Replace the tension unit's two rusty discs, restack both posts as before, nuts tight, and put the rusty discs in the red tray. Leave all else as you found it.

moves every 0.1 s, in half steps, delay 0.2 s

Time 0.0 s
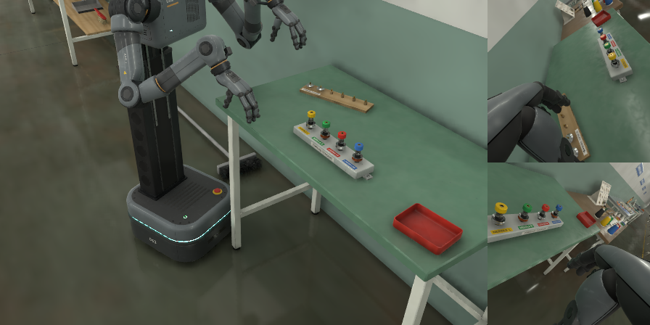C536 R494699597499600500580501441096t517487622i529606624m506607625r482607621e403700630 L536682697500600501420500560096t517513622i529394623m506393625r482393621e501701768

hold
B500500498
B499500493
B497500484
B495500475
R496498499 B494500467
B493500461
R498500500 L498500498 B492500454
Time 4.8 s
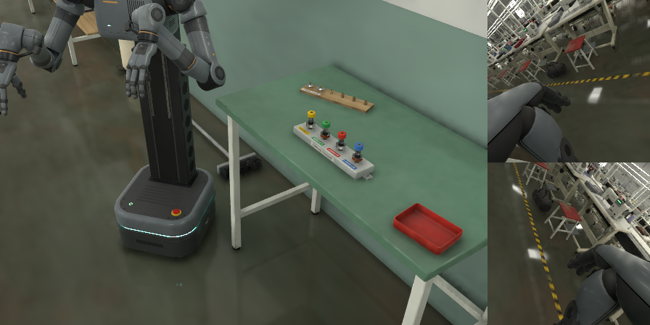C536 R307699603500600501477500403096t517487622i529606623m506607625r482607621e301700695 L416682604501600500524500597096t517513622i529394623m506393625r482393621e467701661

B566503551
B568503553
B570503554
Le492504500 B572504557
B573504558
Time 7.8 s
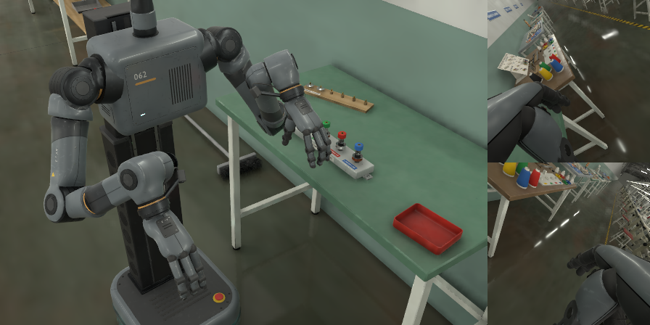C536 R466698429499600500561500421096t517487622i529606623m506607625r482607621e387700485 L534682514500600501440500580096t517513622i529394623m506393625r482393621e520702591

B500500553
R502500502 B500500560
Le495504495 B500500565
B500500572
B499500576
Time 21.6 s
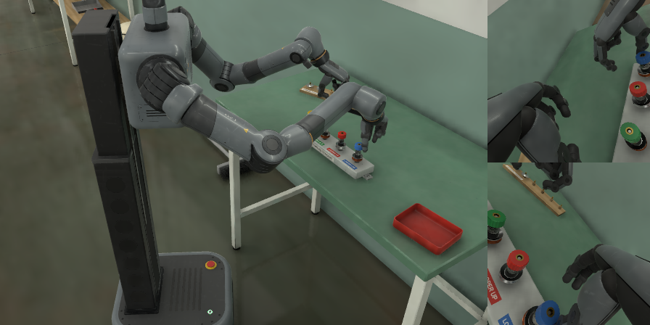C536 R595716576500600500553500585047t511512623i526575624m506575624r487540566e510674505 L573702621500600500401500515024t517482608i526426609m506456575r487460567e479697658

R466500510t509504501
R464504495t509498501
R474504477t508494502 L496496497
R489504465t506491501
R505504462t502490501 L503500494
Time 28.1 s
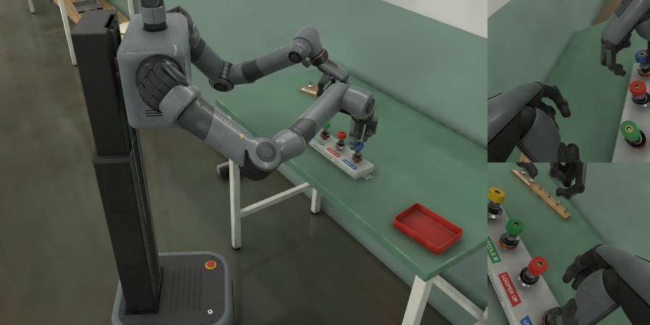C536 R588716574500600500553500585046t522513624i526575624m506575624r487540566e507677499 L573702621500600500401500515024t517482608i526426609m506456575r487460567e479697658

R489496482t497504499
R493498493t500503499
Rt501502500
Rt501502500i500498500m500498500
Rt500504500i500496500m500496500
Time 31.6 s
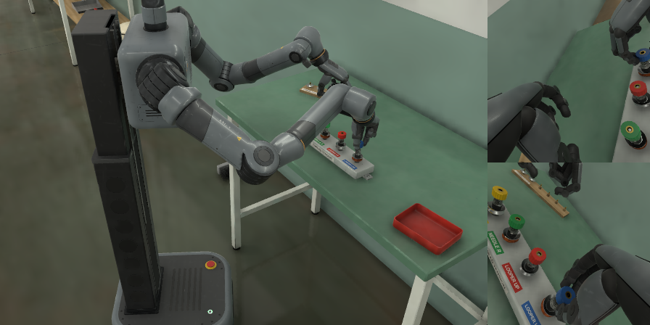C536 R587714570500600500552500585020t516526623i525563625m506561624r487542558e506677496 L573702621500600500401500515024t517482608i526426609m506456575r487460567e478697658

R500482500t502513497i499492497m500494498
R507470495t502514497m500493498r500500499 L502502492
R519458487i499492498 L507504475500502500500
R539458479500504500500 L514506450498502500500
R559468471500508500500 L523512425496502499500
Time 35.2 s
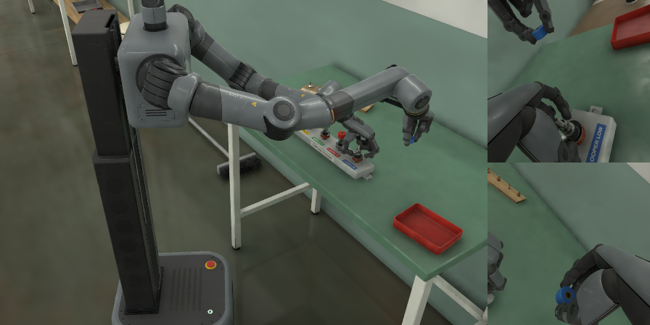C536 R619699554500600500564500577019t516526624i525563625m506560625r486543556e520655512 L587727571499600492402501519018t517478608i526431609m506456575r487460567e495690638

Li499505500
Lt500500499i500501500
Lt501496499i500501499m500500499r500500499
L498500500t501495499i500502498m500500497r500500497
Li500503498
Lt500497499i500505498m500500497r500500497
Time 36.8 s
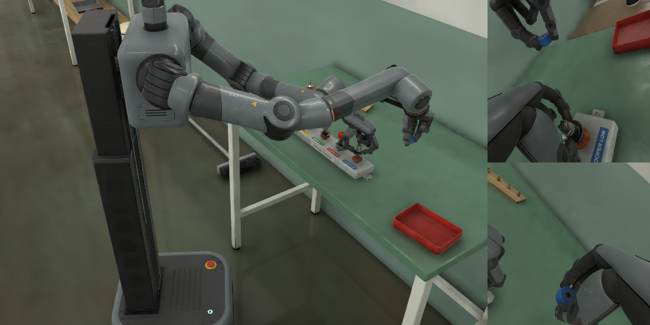C536 R619699554500600500564500577019t516526624i525563625m506560625r486543556e520655512 L587722571499600492402501519014t517477608i526435609m506456566r487459558e496689639

L500464500
L500464500
L501464506
L501466516
L503474535500496500500
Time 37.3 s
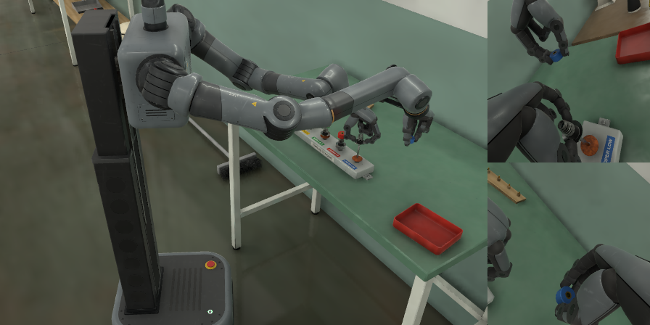C536 R619699553500600500564500577019t516526624i525563625m506560625r486543556e520655512 L587712571499600492402501519014t517477608i526435609m506456566r487459558e499686639

L508482554500492500500
L512492576500490502500
L513496590500490502500
L515500601500488500500e486500552
L514500603500488500500
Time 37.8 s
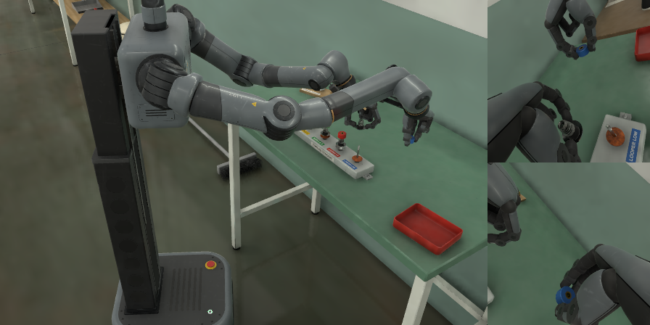C536 R619699553500600500564500577019t516526624i525563625m506560625r486543556e520655512 L589708585499600492401500513014t517477608i526435609m506456566r487459558e498686645

L516500607500488500500
L516500607500488500500
L516504605502488500500
L516508605502488500500
L516514605500488500500
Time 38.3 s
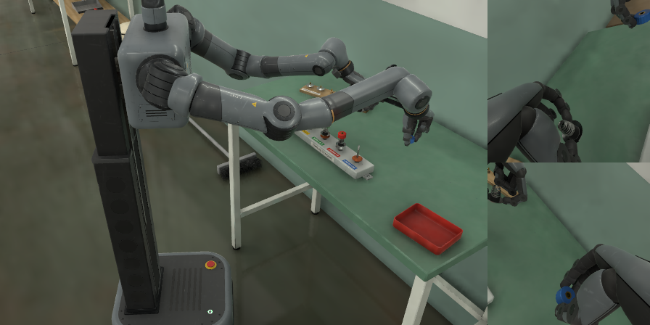C536 R619699554500600500564500577019t516526624i525563625m506560625r486543556e520656512 L594708613500600492400500502014t517477608i526435609m506456566r487459558e493686657

L514518605500488498500
L514518605500488498500
L516520603500486500500
L516522605500486500500e493484525
L516520603500488500500
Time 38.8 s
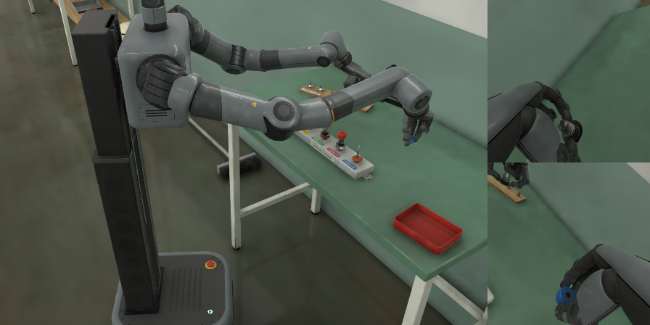C536 R619699554500600500564500577019t516526624i525563625m506560625r486543556e520656512 L598712642501600492400500491014t517477608i526435609m506456566r487459558e489685666

L514520603500488498500
L513520598500488498500
L512518586500490500500
L511512569500492500500
L507508548502494498500
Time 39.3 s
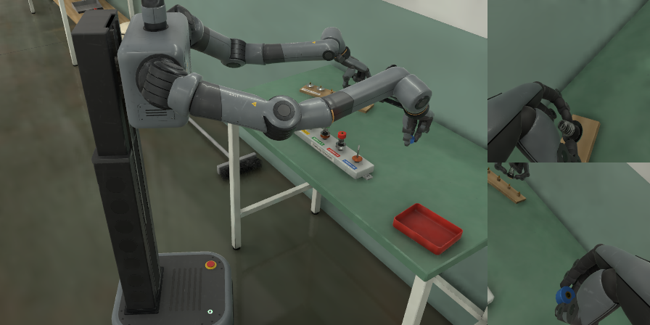C536 R619699554500600500564500577019t516526624i525563625m506560625r486543556e520655512 L602718669502600492402500480014t517477608i526435609m506456566r487459558e488681671

L504506529502496498500
L501502515
hold
L500500500
hold
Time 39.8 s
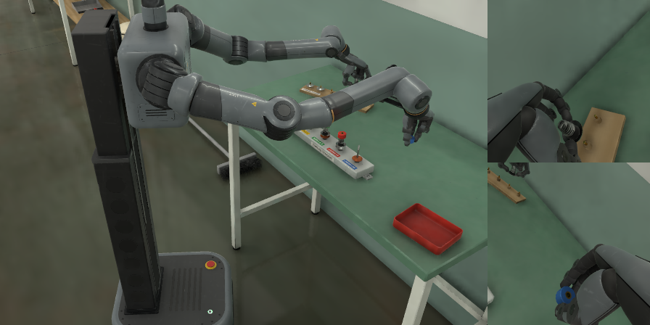C536 R619699554500600500564500577019t516526624i525563625m506560625r486543556e520655512 L604720679503600493403501476014t517477608i526435609m506456566r487459558e490678672

L500502500
L500510500
L500520502502500502500
L500532502
L500538502502500500500
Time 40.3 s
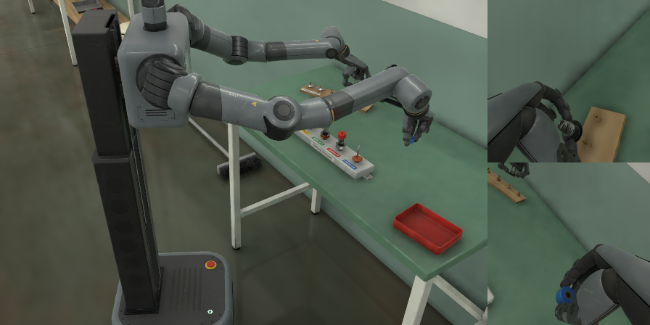C536 R619699554500600500564500577019t516526624i525563625m506560625r486543556e520655512 L604722679502600493403501476014t517477608i526435609m506456566r487459558e490678672

L500536502502498500500
L500526500
L500518500
L498514500
L498512500
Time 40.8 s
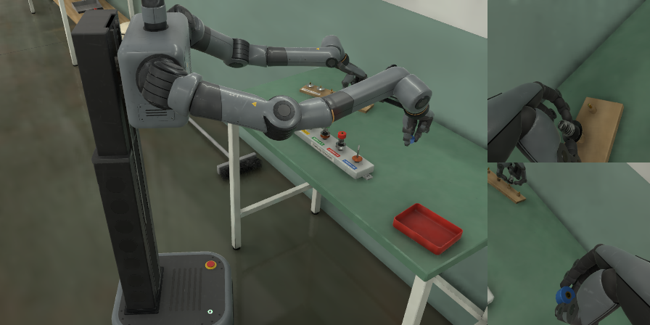C536 R619699554500600500564500577019t516526624i525563625m506560625r486543556e520655512 L604730680501600494403500475014t517477608i526435609m506456566r487459558e490680669

Rt503514497i499491497m500493497 L500512500t501499499i500504498r500499500
Li500501500r500499500
Lt500501500i500499500r500501500
Lt500502500i500499500r500501500
Lt499503500i500498500
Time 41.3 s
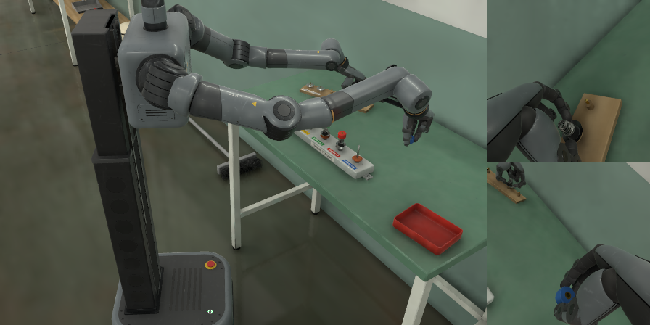C536 R619699554500600500564500577019t517526624i525563625m506560625r486543556e520655512 L604733680501600494403500475015t517477608i526435609m506456566r487458558e490680668

Lt499503500i500497500
Lt500505500i501492500m500500502r500500502
Lt501503500m500500506r500501505
Lt501501500m500500506r500501506
L500500500m500500506r500500505
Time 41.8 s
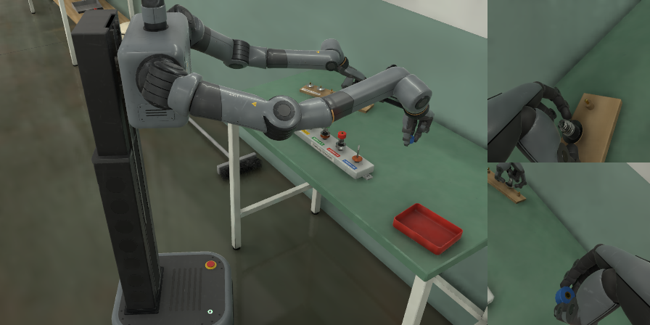C536 R619699554500600500564500577019t518526624i525562625m506559624r486543556e520655512 L604733680501600494403500475023t517482608i526428609m506456567r487459559e490680668

Lr500500503
Lr500500502
Rt501515496m500495497 Lm500500501
Lm500500501
hold
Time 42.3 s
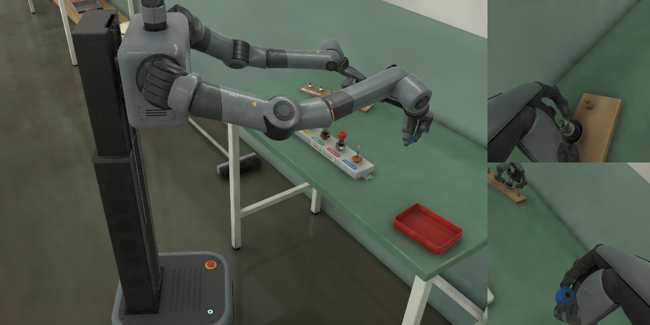C536 R619699554500600500564500577019t518526624i525562625m506559624r486543556e520655512 L604733680501600494403500475024t517482608i526426609m506456574r487460566e490680668

L500496500
L498482500
L498466500
L498452500
L499442494500502500500
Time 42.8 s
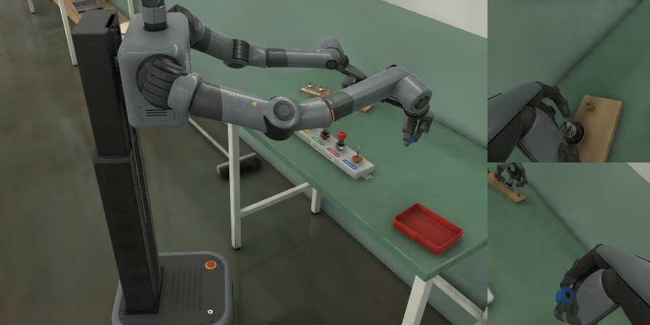C536 R619699554500600500564500577019t517526624i525563625m506560624r486543556e520655512 L604730680501600494403500475024t517482608i526426609m506456575r487460566e490680669

L496440471
L490444445500504502500
L485460420500510502500e493506505
L484474403500514500500
L484482395500514500500
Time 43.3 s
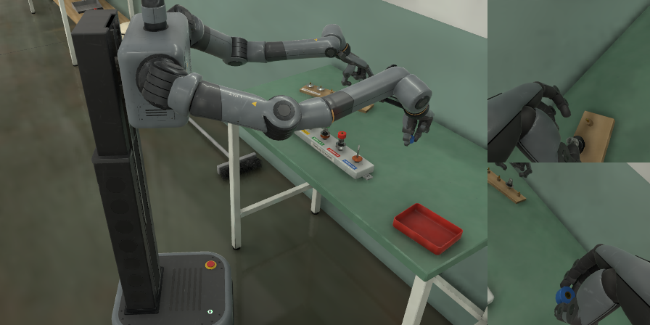C536 R619699554500600500564500577019t517526624i525563625m506560624r486543556e520655512 L603716672501600494403500478024t517482608i526426609m506456575r487460566e489679671

L484482393498514500500
L482486393498512502500
L482486393500512502500
L484484393500512500500
Rt500514496m500495498 L484484395498512500500
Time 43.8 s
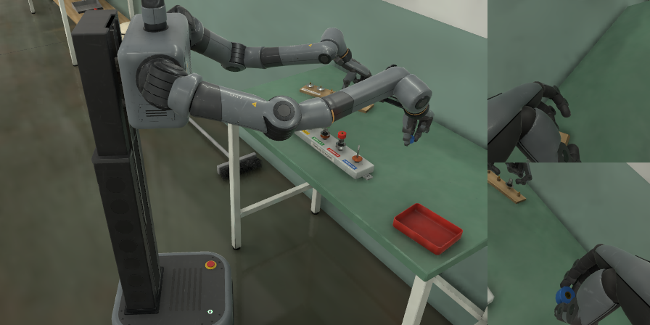C536 R619699554500600500564500577019t517526624i525563625m506560624r486543556e520656512 L598711643500600494401500490024t517482608i526426609m506456575r487460566e488683668

L484488395498514500500
L484488393500514500500
L482488393500512500500
L482490393500512502500e519498463
L484492393498512502500e522496461
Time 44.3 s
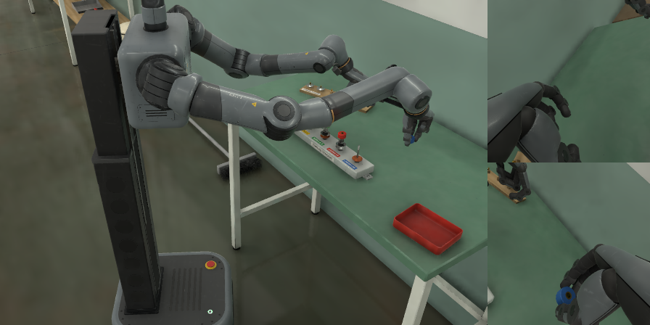C536 R619699554500600500564500577019t515526623i525562625m506560624r486543556e520656512 L593707614500600493400500502024t517482608i526426609m506456575r487460566e492686659

Rt503514497 L484494395498512500500
L482492393498512500500
L484492395500512500500
L485498409500512500500
L488506428498510500500
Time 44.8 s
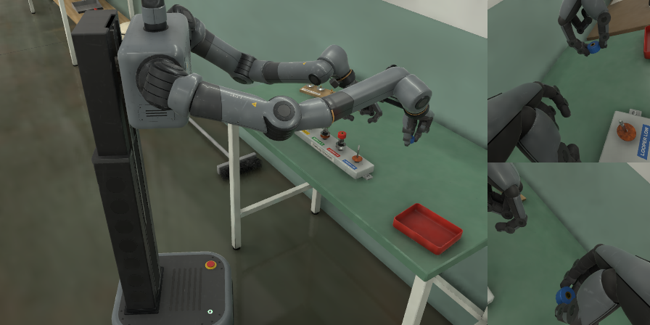C536 R619699554500600500564500577019t516526624i525562625m506560624r486543556e520656512 L589705585499600492401500513024t517482608i526426609m506456575r487460566e498685648

L493530454498506500500
L496552477
L500568492
L500570498
L500568500
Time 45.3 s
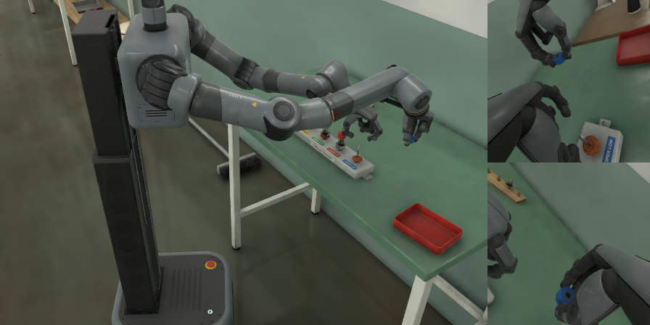C536 R619699554500600500564500577019t516526624i525562625m506560624r486543556e520656512 L586715571499600492402500519024t517482608i526426609m506456575r487460566e498687639

L500564502
L500548502e491506502
L498530500
L500512500
hold
